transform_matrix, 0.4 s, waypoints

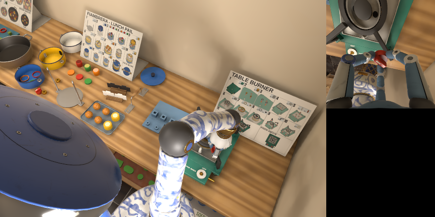R 449 -25 1029, -1 4 -100, -27 -96 -4, 29, tips 0 -22 145, 20 11 145, -20 11 145. Base. Camera -126 -104 2079, 49 31 -81, 53 -85 1
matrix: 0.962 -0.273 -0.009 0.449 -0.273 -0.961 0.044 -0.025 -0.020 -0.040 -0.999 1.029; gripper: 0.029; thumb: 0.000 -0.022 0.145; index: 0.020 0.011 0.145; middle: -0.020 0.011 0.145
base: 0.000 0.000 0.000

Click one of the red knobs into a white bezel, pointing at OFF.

matrix: 0.602 -0.798 -0.018 0.392 -0.795 -0.602 0.073 0.059 -0.069 -0.030 -0.997 1.015; gripper: 0.015; thumb: 0.000 -0.013 0.141; index: 0.007 0.004 0.139; middle: -0.006 0.003 0.138
